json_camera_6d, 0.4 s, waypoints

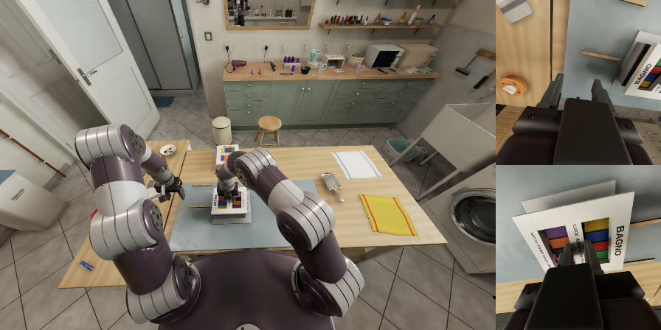R -93 174 841, -1 64 77, -100 2 -3, 24. L -336 147 772, 0 65 76, 100 -3 3, 56. Base. Camera 857, 0 -65 -76
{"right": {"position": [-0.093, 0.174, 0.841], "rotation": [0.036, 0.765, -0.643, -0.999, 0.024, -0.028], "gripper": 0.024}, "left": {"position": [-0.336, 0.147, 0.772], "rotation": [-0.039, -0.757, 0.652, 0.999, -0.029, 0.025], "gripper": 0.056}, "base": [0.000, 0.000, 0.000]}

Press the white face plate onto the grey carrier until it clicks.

{"right": {"position": [-0.093, 0.179, 0.848], "rotation": [0.036, 0.765, -0.643, -0.999, 0.024, -0.028], "gripper": 0.013}, "left": {"position": [-0.336, 0.147, 0.772], "rotation": [-0.039, -0.757, 0.653, 0.999, -0.029, 0.026], "gripper": 0.056}, "base": [0.000, 0.000, 0.000]}
